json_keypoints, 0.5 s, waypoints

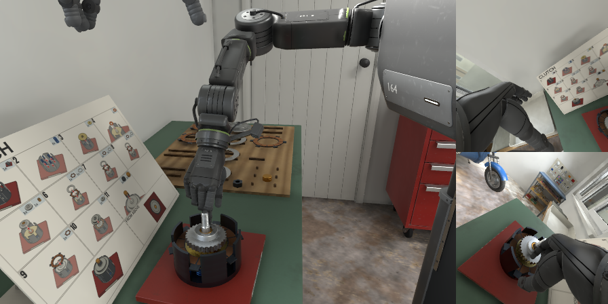R 489 37 91, 0 -6 -100, 32 94 -6, 24, tips 13 14 105, 12 67 106, 6 36 62, -9 34 55, -18 33 49. L 539 224 420, 0 0 -100, -100 0 0, 81, tips 13 10 103, 18 -89 104, 3 -90 105, -11 -90 102, -24 -88 86. Base. Camera 477 526 410, -4 -92 -38, -100 5 -3
{"right": {"points": [489.2, 43.9, 210.3, 481.7, 15.8, 91.8, 496.1, 57.8, 89.3], "thumb": [13.1, 14.3, 104.8], "index": [11.7, 66.5, 105.8], "middle": [5.6, 36.1, 62.4], "ring": [-8.7, 34.0, 55.3], "little": [-18.3, 33.0, 49.4]}, "left": {"points": [538.9, 223.9, 539.6, 488.3, 223.8, 419.7, 588.9, 223.9, 419.5], "thumb": [12.6, 10.4, 103.3], "index": [17.7, -89.0, 104.3], "middle": [3.4, -89.5, 105.2], "ring": [-10.5, -90.1, 102.1], "little": [-23.7, -87.9, 85.7]}, "base": [0.0, 0.0, 0.000]}

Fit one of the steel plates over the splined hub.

{"right": {"points": [484.1, -3.0, 267.4, 472.9, -24.2, 148.4, 492.0, 6.3, 146.6], "thumb": [13.2, 19.3, 104.8], "index": [12.6, 59.8, 104.8], "middle": [5.6, 36.2, 62.6], "ring": [-8.7, 33.7, 55.3], "little": [-18.1, 33.1, 49.8]}, "left": {"points": [538.5, 224.2, 539.7, 488.0, 224.3, 419.8, 588.6, 224.3, 419.6]}, "base": [0.1, -0.1, 0.000]}
